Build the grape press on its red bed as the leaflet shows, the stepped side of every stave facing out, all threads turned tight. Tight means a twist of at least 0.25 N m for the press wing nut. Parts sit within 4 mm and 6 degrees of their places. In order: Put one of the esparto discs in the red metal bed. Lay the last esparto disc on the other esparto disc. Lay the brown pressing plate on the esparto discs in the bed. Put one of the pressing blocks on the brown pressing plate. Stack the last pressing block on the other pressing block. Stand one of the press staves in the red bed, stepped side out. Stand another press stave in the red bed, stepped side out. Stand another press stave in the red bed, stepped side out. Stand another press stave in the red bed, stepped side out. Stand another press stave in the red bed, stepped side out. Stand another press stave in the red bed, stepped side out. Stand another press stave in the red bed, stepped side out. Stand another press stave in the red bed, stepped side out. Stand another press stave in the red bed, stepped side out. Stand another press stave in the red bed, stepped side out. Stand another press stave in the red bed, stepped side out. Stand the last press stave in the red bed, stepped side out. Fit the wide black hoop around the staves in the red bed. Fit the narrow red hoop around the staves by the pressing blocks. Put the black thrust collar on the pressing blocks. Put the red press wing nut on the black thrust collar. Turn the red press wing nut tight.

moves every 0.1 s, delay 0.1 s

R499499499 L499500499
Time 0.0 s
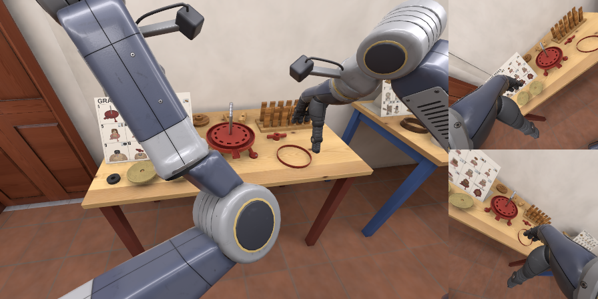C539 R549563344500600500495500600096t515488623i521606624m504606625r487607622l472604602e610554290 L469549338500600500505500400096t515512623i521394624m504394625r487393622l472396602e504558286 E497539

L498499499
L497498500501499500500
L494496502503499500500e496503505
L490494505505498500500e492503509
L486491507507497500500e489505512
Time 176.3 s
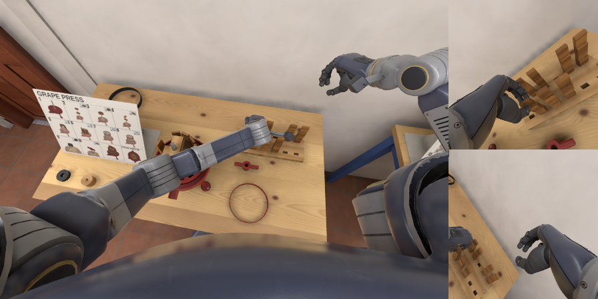C565 R577608349495598517473483595016t515531624i524563625m506562625r490540566l478539559e621581249 L535676348500600500481500402011t515466624i523440626m506440626r490460566l479461559e460614285 E495565

Lt500496500i500506500m500506500
Lt500500499i500506500m500500499
Lt500493498i500502499m500502498r500500499
Lt501485495i499504497m500505497r500500497l500499498
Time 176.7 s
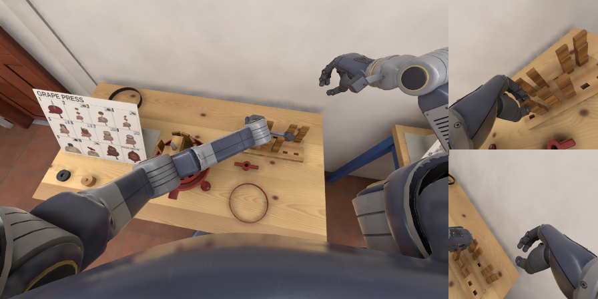C565 R577608349495598517473483595016t515531624i524563625m506562625r490540566l478539559e621581249 L535676348500600500481500402008t515466625i524444626m506443625r490460566l479461559e460614285 E495565

Lt503478492i498507496m500509496l501500497
Li498509496m499510495r500500497l501500497
Li498510496r500500497l501500498
Lt502481493r500500497l500500498
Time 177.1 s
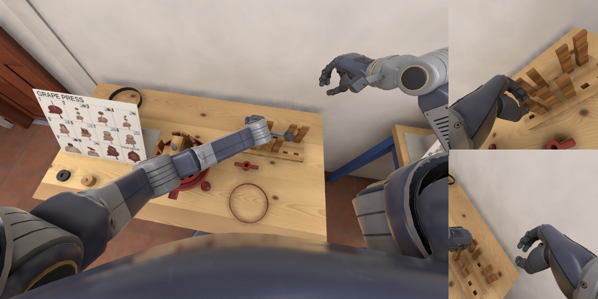C565 R577608349495598517473483595016t515531624i524563625m506562625r490540566l478539559e621581248 L535676348500600500481500402005t515463624i524443625m506443625r490460563l479461556e460614285 E495565

Lm500510496r500500497l500500498
Lr500500497l500500498
hold
L499497499r500499497l500499498
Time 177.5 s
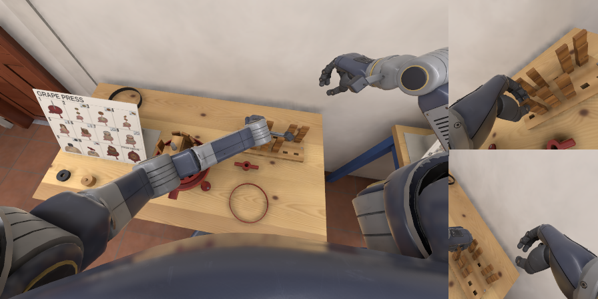C565 R577608349495598517473483595016t515531624i524563625m506562625r490540566l478539559e621581249 L535676348500600500481500402005t515463624i524444625m506444625r490460559l479461554e460614285 E495565

L499485499
L498473499
L490470503500506499500r499499499l500499499
L480473509500513499500
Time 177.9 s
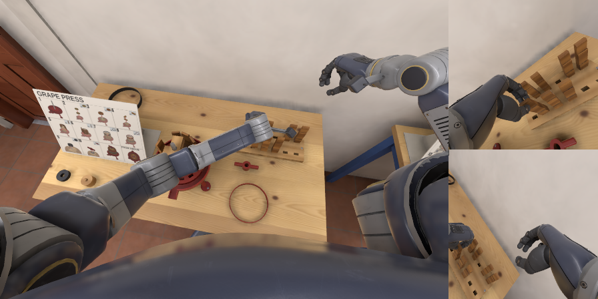C565 R577608349495598517473483595016t515531624i524563625m506562625r490540566l478539559e621581248 L534668348500600500479500402005t515463624i524444625m506444625r490459557l479460552e458614286 E495565

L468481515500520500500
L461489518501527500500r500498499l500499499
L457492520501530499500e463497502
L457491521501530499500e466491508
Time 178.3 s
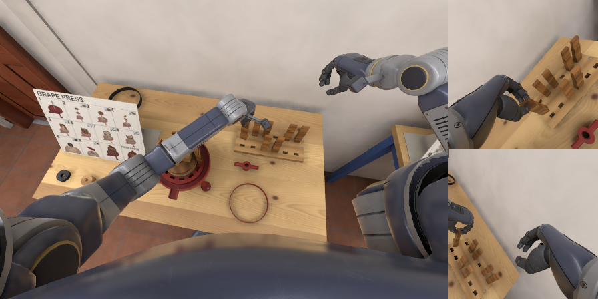C565 R577608349495598517473483595016t515531624i524563625m506562625r490540566l478539559e621581249 L520661355501600501448501414005t515463624i524444625m506444625r490458556l478458551e446616285 E495565

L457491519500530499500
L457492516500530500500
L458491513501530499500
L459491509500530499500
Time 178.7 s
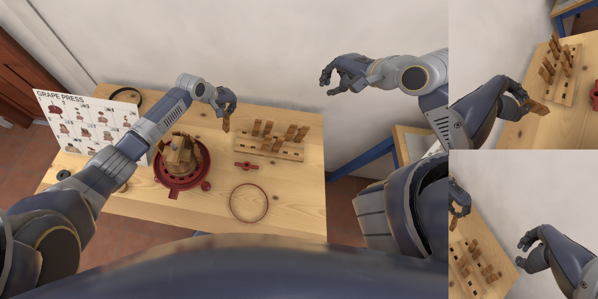C565 R577608349495598517473483595016t515531624i524563625m506562625r490540566l478539559e622582248 L502658364502600501416502446000t516456622i523447624m506448624r490457556l478458551e433611289 E495565

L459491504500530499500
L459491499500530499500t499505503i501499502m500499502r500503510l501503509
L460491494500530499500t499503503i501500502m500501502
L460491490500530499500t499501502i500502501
